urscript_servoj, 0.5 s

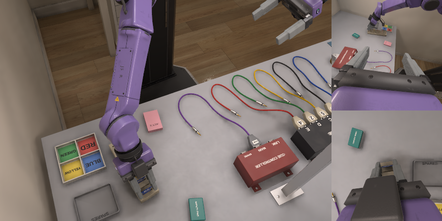R joints 101 0 -38 59 -110 44 101, 700 -420 55, 50 4 -86, 8 -100 -1, 34. L joints 133 28 35 89 39 -63 101, 543 32 321, -5 -87 -48, -100 4 4, 94. Torso joints 704. Camera 941 -494 780, -50 28 -82, 47 88 1
servoj([1.7649, -0.0018, -0.6570, 1.0249, -1.9276, 0.7759, 1.7593]) # right
rq_move(163) # right
servoj([2.3233, 0.4924, 0.6188, 1.5525, 0.6816, -1.1022, 1.7614]) # left
rq_move(0) # left
set_torso([0.704])

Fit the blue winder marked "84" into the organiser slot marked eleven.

servoj([1.7449, 0.0043, -0.6545, 1.0064, -1.9204, 0.7686, 1.7605]) # right
rq_move(179) # right
servoj([2.3214, 0.4912, 0.6192, 1.5501, 0.6819, -1.1032, 1.7617]) # left
